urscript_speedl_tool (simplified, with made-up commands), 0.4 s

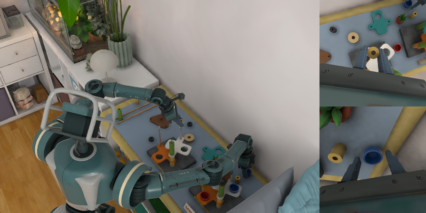R 390 1443 1071, 18 98 -9, 44 0 90, 59. L 63 1237 1219, 50 87 3, 7 0 -100, 24. Base. Camera 1480, -2 68 73, 100 3 0

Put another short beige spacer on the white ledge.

right: speedl(in_tool([0.000, 0.000, 0.000, 0.00, 0.00, 0.00]), a=5)
right: rq_move(117)
left: speedl(in_tool([-0.071, 0.000, 0.124, 0.00, 0.00, 0.00]), a=5)
left: rq_move(210)
set_base([0.000, 0.000, 0.000])
